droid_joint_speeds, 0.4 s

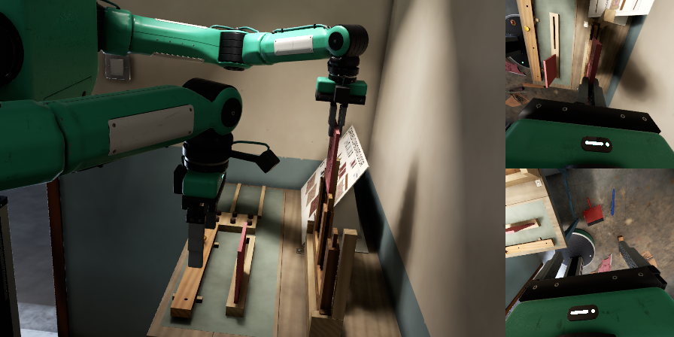R joints 83 64 -86 122 -94 89 -122, 480 -300 1138, 0 0 -100, 0 -100 0, 110. L joints 81 28 -71 75 79 -102 -46, 708 177 1194, 0 -1 -100, 100 0 0, 7. Torso joints 817. Base. Camera 585 -981 1519, -5 93 -35, 99 8 7

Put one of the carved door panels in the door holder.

[0.00, 0.00, 0.00, 0.00, 0.00, 0.00, 0.00, 0.00, -0.13, 0.01, -0.03, 0.00, -0.08, 0.12, -0.02, 1.00, 0.000, 0.000, 0.000, 0.000]
